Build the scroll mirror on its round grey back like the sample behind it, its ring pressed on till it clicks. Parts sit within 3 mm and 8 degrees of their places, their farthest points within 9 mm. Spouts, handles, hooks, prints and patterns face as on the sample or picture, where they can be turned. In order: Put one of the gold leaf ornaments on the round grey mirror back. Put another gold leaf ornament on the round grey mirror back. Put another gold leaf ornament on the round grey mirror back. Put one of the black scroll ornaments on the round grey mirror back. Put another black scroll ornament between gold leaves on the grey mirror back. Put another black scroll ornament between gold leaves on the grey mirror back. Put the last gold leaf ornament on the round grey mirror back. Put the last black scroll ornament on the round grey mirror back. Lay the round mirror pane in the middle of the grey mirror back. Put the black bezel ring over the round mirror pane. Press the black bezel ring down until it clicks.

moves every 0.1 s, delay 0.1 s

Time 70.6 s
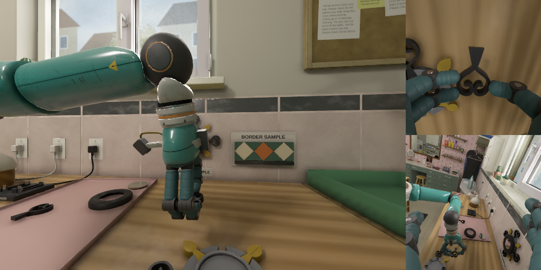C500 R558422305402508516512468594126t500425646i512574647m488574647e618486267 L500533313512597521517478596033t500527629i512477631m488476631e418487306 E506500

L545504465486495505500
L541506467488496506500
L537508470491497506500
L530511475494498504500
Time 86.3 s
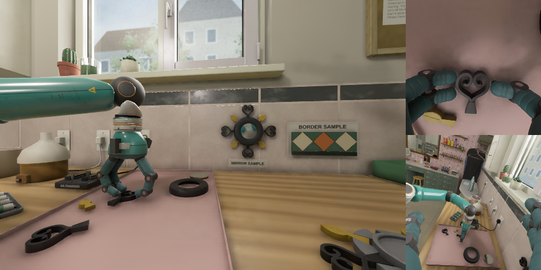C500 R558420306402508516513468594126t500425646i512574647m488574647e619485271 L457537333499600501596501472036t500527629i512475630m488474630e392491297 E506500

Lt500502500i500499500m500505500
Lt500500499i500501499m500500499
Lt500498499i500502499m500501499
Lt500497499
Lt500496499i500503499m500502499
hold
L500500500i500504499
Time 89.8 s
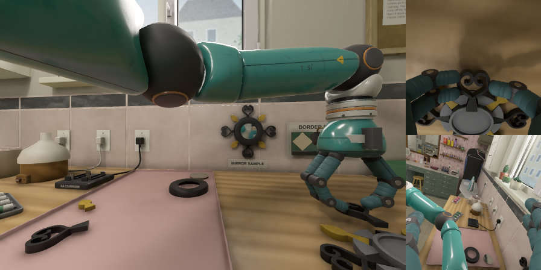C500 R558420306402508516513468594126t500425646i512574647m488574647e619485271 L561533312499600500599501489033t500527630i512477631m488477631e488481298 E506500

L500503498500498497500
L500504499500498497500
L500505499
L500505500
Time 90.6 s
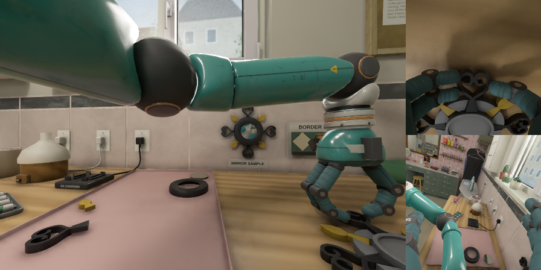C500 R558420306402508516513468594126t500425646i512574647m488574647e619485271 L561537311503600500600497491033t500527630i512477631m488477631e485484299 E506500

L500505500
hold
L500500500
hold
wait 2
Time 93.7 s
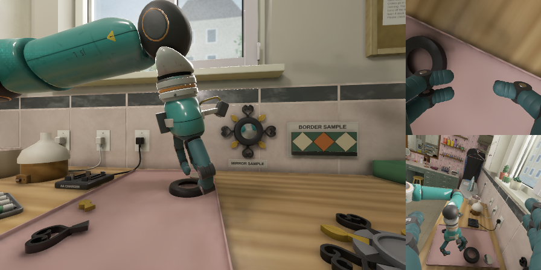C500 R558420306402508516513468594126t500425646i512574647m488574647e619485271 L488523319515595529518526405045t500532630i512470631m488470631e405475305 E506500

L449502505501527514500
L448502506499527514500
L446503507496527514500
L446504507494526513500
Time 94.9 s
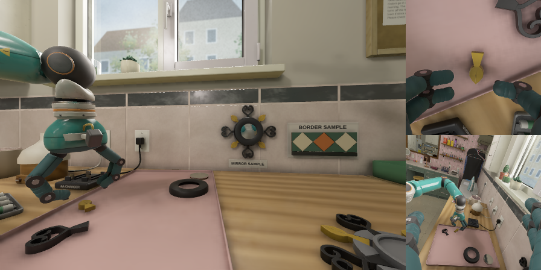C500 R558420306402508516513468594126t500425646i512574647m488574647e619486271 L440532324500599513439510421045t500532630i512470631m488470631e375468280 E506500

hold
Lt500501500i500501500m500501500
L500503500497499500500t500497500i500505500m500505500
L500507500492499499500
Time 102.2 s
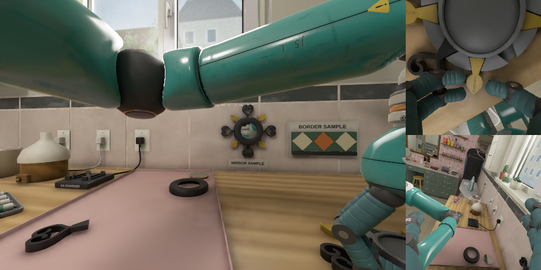C500 R558420306402508516513468594126t500425646i512574647m488574647e619485271 L545536280496600502564504424031t500526630i512479631m488479631e477483305 E506500

L491476502501500498500t500513508
L482470504503501495500m500490506
L466472507506502490500
L451480509508502487500m500499501
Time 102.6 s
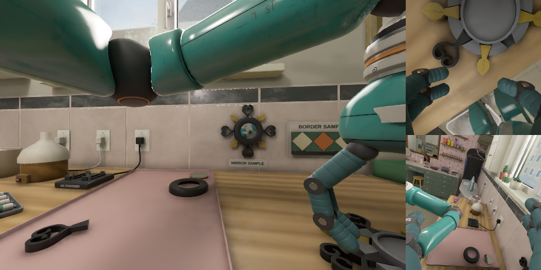C500 R558420306402507516513468594126t500425646i512574647m488574647e619485271 L536525281505600507564503423061t500539638i512462639m488462639e466478309 E506500

L443487511509502486500
L441492511510502489500
L443496511507502496500
L443498511504502502500
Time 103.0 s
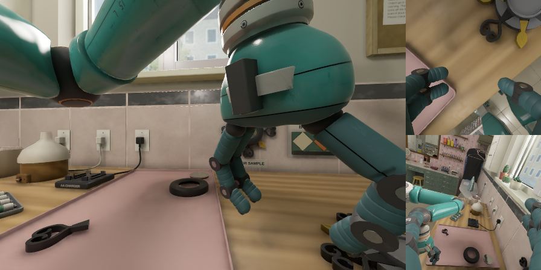C500 R558420306402508516513468594126t500425646i512574647m488574647e619485271 L512521286521596519561502421061t500539639i512462639m488461640e436478314 E506500

L443499512499503508500
L444499513494503512500
L444500513491502513500
L444501513491502511500
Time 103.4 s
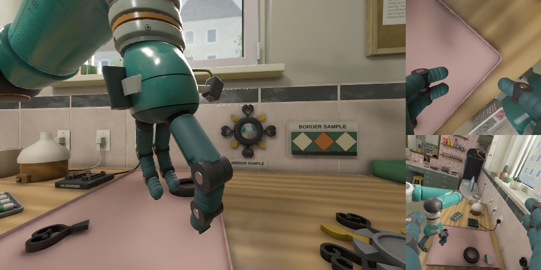C500 R558420306402508516513468594126t500425646i512574647m488574647e619485271 L486520292508599512558505419061t500539638i512462639m488461640e412476309 E506500

L443502513493503508500e444494472
L444503513494502506500e445492467
L446504512496502504500e448491462
L451507510498502502500
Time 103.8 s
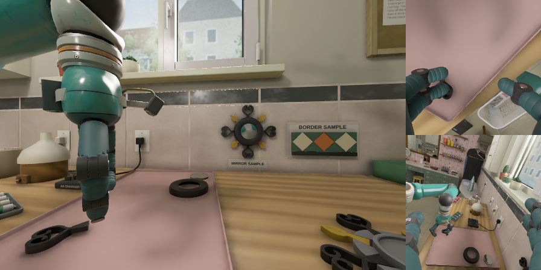C500 R558420306402508516513468594126t500425646i512574647m488574647e619485271 L459522298500600502554502416061t500539638i512462639m488461640e387473294 E506500

L459509508500502501500
L468512507
L480514505
L491514503
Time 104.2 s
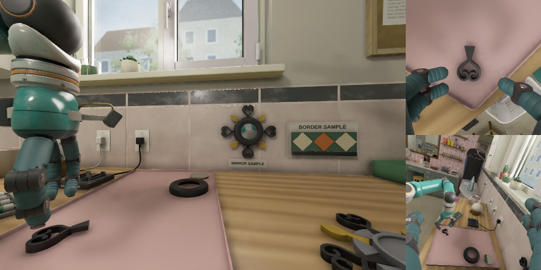C500 R558420306402508516513468594126t500425646i512574647m488574647e619485271 L446528300499600502553502415061t500539638i512462639m488461640e375471280 E506500

L497509501
L499503500
hold
hold
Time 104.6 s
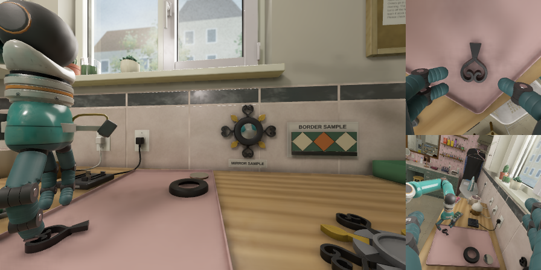C500 R558420306402508516513468594126t500425646i512574647m488574647e619485271 L446529300499600502553502415061t500539638i512462639m488461640e374471280 E506500

L501505500t500498498i500504494m500504494
L501510500499500500500t500495493i500505493m500505493
L501512500i500505493m500505493
L501512500i500503496
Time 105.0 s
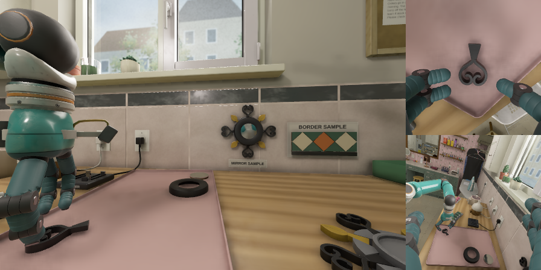C500 R558420306402508516513468594126t500425646i512574647m488574647e619485271 L446533300499600501553502415051t500535633i512467633m488467633e374473280 E506500

L500511500t500499498m500502498
L500509500t500499498
L500507500t500499501m500501499
L500505500t500499502i500502499m500503498
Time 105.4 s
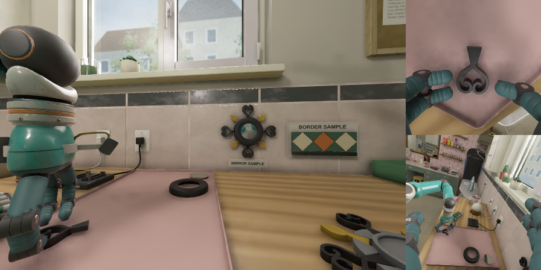C500 R558420306402508516513468594126t500425646i512574647m488574647e619485271 L446537300499600501553502415048t500534630i512469631m488468631e374476280 E506500

Lt500499499i500499500m500500499
Li500499500m500499500
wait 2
Lt500496500i500505500m500505500
hold
Lt500495500i500505500
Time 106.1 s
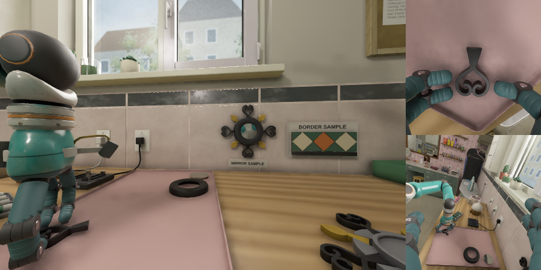C500 R558420306402508516513468594126t500425646i512574647m488574647e619485271 L446537300499600501553502415043t500531630i512470630m488471630e374476280 E506500

Lt500495500i500505500m500505500
Li500505500m500505500
Lt500497500i500505500
Lt500502500i500500501m500500501
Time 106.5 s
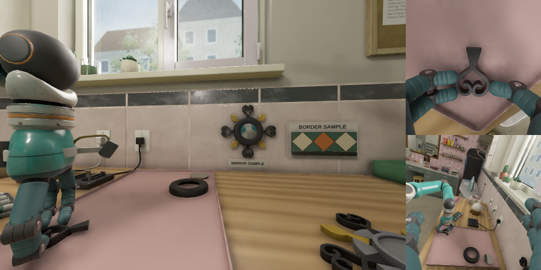C500 R558420306402508516513468594126t500425646i512574647m488574647e619485271 L446537300499600501553502415035t500527630i512476631m488475631e374476280 E506500

Lt500500498i500501499m500501499
Lt500498498i500502499m500503499
Lm500502499
Lt500496499i500503499m500503499
L500499500t500497500
L501493500
L503486500t500496499m500504499
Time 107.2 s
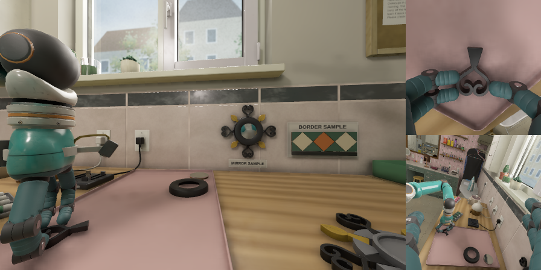C500 R558420306402508516513468594126t500425646i512574647m488574647e619485271 L447536300499600501553502415033t500527629i512477630m488476630e375475280 E506500

L511479497500498500500i500504499m500504499
L522475494500495499500t500495498m500505499
L537478491500492499500e529501533
L549485487499490500500e546505545
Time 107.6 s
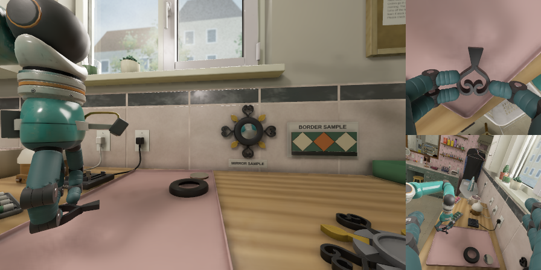C500 R558420306402508516512468594126t500425646i512574647m488574647e619485271 L456526298500600502559501419033t500527630i512477631m488476631e382475289 E506500

L555491486501488499500
L556494485503487497500
L556495484505487494500
L556497484506486492500
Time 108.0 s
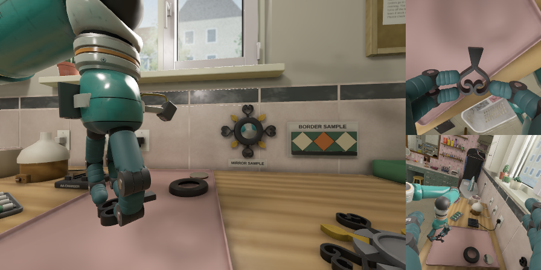C500 R558420306402508516512468594126t500425646i512574647m488574647e619485271 L481523291503600507573502432033t500527630i512477631m488476631e407477307 E506500

L555499484506485489500
L555499485505485487500
L555500485503486486500
L554500485501486487500
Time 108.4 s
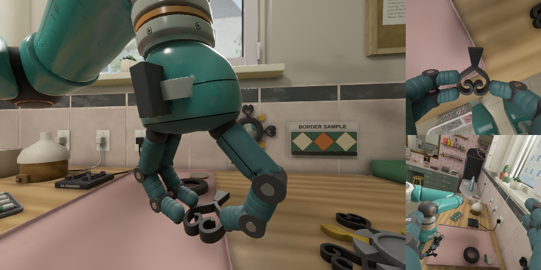C500 R558420306402508516512468594126t500425646i512574647m488574647e619485271 L508523284520597517587491451033t500527630i512477631m488476631e432479313 E506500

L555501485497486492500
L556501486493487497500
L557502486490487503500
L557503486489488508500
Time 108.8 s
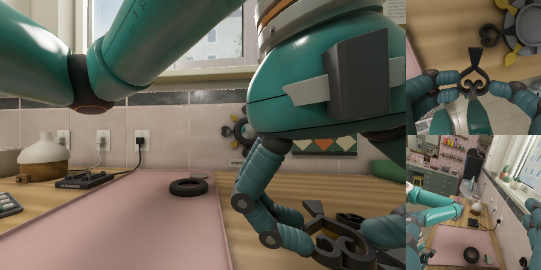C500 R558420306402508516512468594126t500425646i512574647m488574647e619485271 L530523278519597513594486469033t500527630i512477631m488476631e458481312 E506500

L553505486490489510500
L548507487492491510500
L541510489494493508500
L531513492497494506500
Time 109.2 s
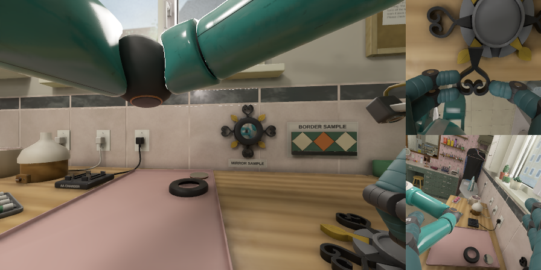C500 R558420306402508516512468594126t500425646i512574647m488574647e619485271 L551527272502600502599498484033t500527630i512477631m488476631e482480302 E506500

L519515496499496503500
L509514498499497500500
L503509500
hold
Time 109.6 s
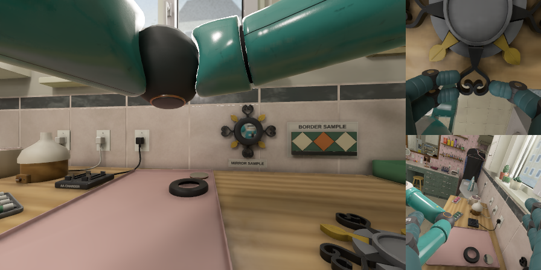C500 R558420306402508516513468594126t500425646i512574647m488574647e619485271 L557532271500600501599500489033t500527630i512477631m488476631e488482298 E506500

hold
hold
L500501499
L500503498
L500505498499500500500
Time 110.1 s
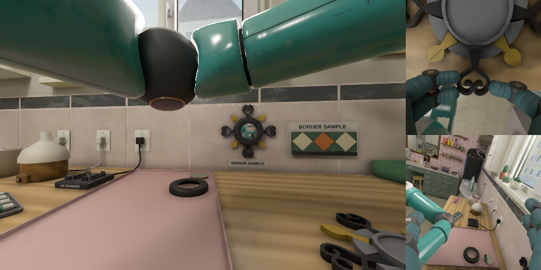C500 R558420306402508516513468594126t500425646i512574647m488574647e619485271 L557533271500600501599500489033t500527630i512477631m488476631e487482298 E506500

L500505499t500494498i500505498m500505498
L500505499
L500506499
L500506500
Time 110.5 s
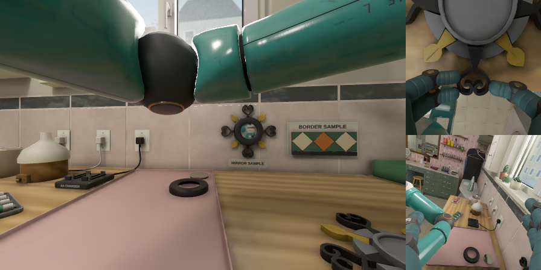C500 R558420306402508516513468594126t500425646i512574647m488574647e619485271 L557535270500600500599500489033t500527630i512477631m488476631e487484298 E506500

L500506500
L500505500
L500505500
L500504500
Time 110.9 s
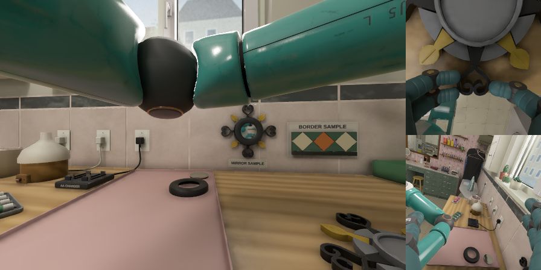C500 R558420306402508516513468594126t500425646i512574647m488574647e619485271 L557538270500600500599500489033t500527630i512477631m488476631e487485298 E506500

hold
hold
Lt500497499i500503499m500503499
Lt500500501i500501500m500501500
L500500500t500502500i500498500m500498500
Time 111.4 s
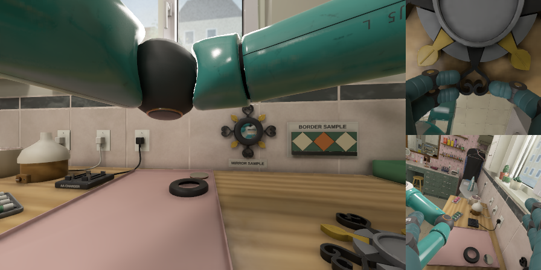C500 R558420306402508516513468594126t500425646i512574647m488574647e619485271 L557538270500600500599500489033t500527630i512477631m488476631e487485298 E506500

Lt500503500i500497500m500497500
Lt500505500i500495500m500495500
L500499500t500507501i500490502m500491502
L499492501t500509508i500483514m500484514
